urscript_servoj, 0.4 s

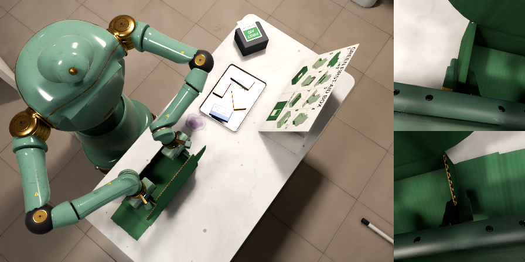R joints 113 40 -113 113 -138 78 -121, 563 -177 758, 35 -1 -94, -1 -100 1, 2. L joints 108 20 -108 110 78 -92 128, 565 51 767, 53 2 -84, 1 -100 -1, 9. Torso joints 162. Base. Camera 794 -154 2093, -19 23 -95, 79 62 -1
servoj([1.9737, 0.7047, -1.9790, 1.9756, -2.4073, 1.3614, -2.1034]) # right
rq_move(250) # right
servoj([1.8799, 0.3472, -1.8911, 1.9154, 1.3595, -1.6036, 2.2277]) # left
rq_move(235) # left
set_torso([0.162])
set_base([0.000, 0.000, 0.0000])

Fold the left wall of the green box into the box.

servoj([1.9631, 0.6841, -1.9977, 1.9591, -2.4196, 1.3678, -2.1064]) # right
rq_move(255) # right
servoj([1.8539, 0.3224, -1.9175, 1.8762, 1.3422, -1.6140, 2.2394]) # left
set_torso([0.161])
set_base([0.000, 0.000, 0.0006])
